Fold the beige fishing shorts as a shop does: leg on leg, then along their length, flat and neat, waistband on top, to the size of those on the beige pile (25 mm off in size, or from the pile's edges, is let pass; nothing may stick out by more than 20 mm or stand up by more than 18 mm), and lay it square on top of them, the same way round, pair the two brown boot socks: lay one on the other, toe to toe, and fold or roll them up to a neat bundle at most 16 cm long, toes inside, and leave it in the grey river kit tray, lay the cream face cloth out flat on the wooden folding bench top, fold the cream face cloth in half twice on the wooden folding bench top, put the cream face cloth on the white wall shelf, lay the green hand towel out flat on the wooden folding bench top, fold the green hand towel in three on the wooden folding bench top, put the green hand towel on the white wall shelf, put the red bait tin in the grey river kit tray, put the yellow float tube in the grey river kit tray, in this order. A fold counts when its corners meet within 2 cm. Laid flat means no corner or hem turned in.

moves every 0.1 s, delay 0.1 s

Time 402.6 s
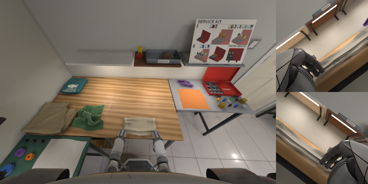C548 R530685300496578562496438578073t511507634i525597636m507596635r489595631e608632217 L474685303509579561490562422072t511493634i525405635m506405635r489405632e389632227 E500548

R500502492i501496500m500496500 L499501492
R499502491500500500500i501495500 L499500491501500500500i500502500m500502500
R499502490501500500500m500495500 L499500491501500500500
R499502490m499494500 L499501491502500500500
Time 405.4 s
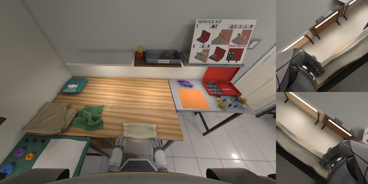C548 R529686289496574567496433574068t512509634i525593635m507591635r489594631e607631212 L474686291509574566490567426068t512492634i525407636m506407635r489407632e389631221 E500548

R500498502t501505500i500495500m500495500r500495500 L500498502t501496500i500505500m500505500r500505500
R500498502t501504500i500495500m500495500r500495500 L500498502t501496500i500505500m500505500r500505500
R500498502t501504500i500495500m500495500r500495500 L501498502t501496500i500505500m500505500r500505500
R500497502t501504500i500495500m500495500r500495500 L501498502t501496500i500505500m500505500r500505500
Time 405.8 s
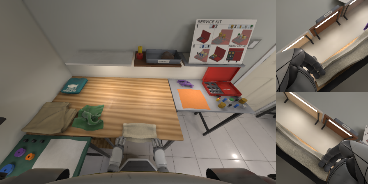C548 R529685290496575567496433574054t513515634i525586635m507584635r489587631e608631213 L474685292509575566490567426057t513486634i525414636m506413635r489414632e389630222 E500548

R500497502t501504500i500495500m500495500r500495500 L500498502t501496500i500505500m500505500r500505500
R500498502t501504500i500495500m500495500r500495500 L500498502t501496500i500505500m500505500r500506500
R500498502t501504500i500495500m500495500r500495500 L500498501t501496500i500505500m500505500r500506500
R500498501t501504500i500495500m500495500r500495500 L500498501t501496500i500505500m500505500r500506500
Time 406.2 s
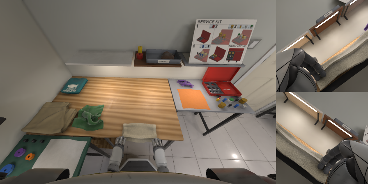C548 R529684290496575566496433574044t513519634i525580635m507578635r489581632e608630213 L474684293509575566490567426047t513482634i525419636m506418635r489420632e389630222 E500548

R500498501t501504500i500495500m500495500r500495500 L500498502t501496500i500506500m500505500r500506500
R500498501t501504500i500495500m500495500r500495500 L501497502t501496500i500506500m500505500r500506500
R499498502t501504500i500495500m500495500r500495500 L501497502t501496500i500506500m500505500r500506500
R499497502t501504500i500495500m500495500r500494500 Lt501496500i500506500m500505500r500506500
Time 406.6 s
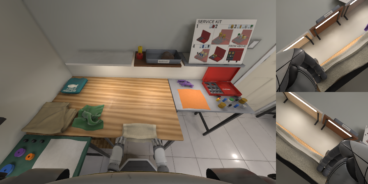C548 R529684291496575566496433575033t514524634i525574635m507572635r489575632e608630213 L474683293509575566490567426036t514477634i525426636m506424635r489427632e389630222 E500548

R500497502t501504500i500495500m500495500r500494500 L500498502t501496500i500506500m500505500r500506500
R500497501t501504500i500495500m500495500r500494500 L500497502t501496500i500506500m500505500r500506500
R500498501t501504500i500495500m500495500r500494500 L500497502t501496500i500506500m500505500r500506500
R499498501t501504500i500495500m500495500r500494500 L500498501t501496500i500506500m500505500r500506499
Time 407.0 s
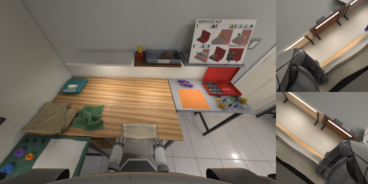C548 R528683292496575566496433575022t515529634i525568636m507566635r489567632e608630213 L474682294509575566490567426024t515472634i525434636m506430635r489435632e389630222 E500548

R499497502t501504500i500495500m500495500r500494500 L500498501t501496500i500506499m500505500r500506499
R500497502t501504500i500494500m500495500r500494500 L500497501t501496500i500506499m500505500r500506500
R500498502t501504501i500494500m500495500r500494500 L500497502t501496500i500506500m500505500
R500498501t501504501i500494500m500495500r500494500 L501498502t501496500m500505500r500505500
